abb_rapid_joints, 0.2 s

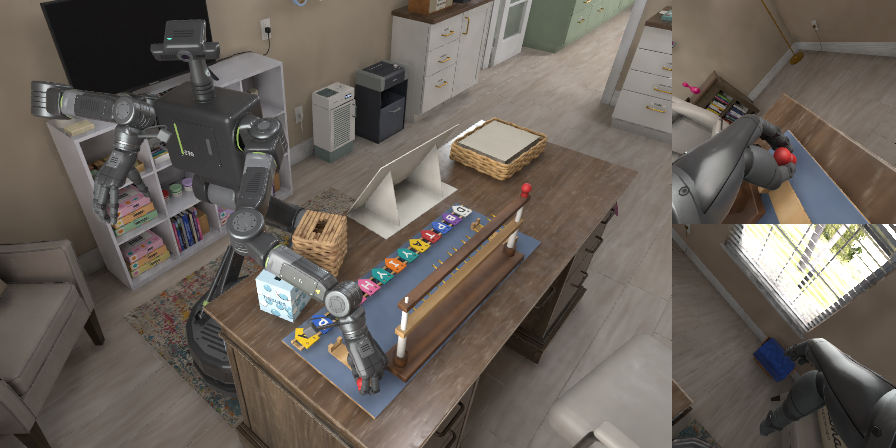R joints 120 7 -86 97 -99 94 -91, 430 77 1148, 0 -1 -100, 100 0 0, 96, tips 15 -12 123, 21 106 124, 4 106 125, -13 107 122, -28 104 102. L joints 76 16 97 64 124 48 145, 446 709 824, 0 0 -100, -54 -84 0, 13, tips 15 -32 124, 24 -59 125, 7 -60 125, -10 -40 61, -21 -40 55. Torso joints 281. Base. Camera 1067 950 1838, -70 -35 -62, -43 90 -1
T_ROB_R: MoveAbsJ [120.0,6.9,-86.3,96.8,-99.2,93.7,-90.8], vmax, fine, tool0;
T_ROB_R: g_MoveTo 96.0;
T_ROB_R: Set_thumb [14.9,-12.0,123.1];
T_ROB_R: Set_index [21.1,105.6,124.2];
T_ROB_R: Set_middle [3.9,106.3,125.3];
T_ROB_R: Set_ring [-12.6,106.7,121.6];
T_ROB_R: Set_little [-28.2,104.4,102.2];
T_ROB_L: MoveAbsJ [75.9,16.3,97.4,64.3,124.0,48.3,145.2], vmax, fine, tool0;
T_ROB_L: g_MoveTo 12.7;
T_ROB_L: Set_thumb [15.1,-31.9,124.0];
T_ROB_L: Set_index [23.9,-59.0,125.4];
T_ROB_L: Set_middle [6.6,-60.2,125.0];
T_ROB_L: Set_ring [-9.8,-40.1,60.8];
T_ROB_L: Set_little [-20.7,-39.9,54.7];
Set_torso [281.0];
Set_base [0.0,0.0,0.0];

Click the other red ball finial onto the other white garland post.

T_ROB_R: MoveAbsJ [120.2,6.9,-86.1,96.7,-99.1,93.8,-90.9], vmax, fine, tool0;
T_ROB_L: MoveAbsJ [80.0,15.2,93.3,68.6,121.8,53.4,145.1], vmax, fine, tool0;
T_ROB_L: g_MoveTo 0.0;
T_ROB_L: Set_thumb [16.1,-42.6,120.8];
T_ROB_L: Set_index [23.0,-54.7,123.9];
T_ROB_L: Set_middle [5.5,-55.0,122.9];
T_ROB_L: Set_ring [-9.9,-40.6,58.6];
T_ROB_L: Set_little [-20.7,-39.8,53.0];
Set_torso [279.7];
Set_base [-0.2,0.1,0.0];
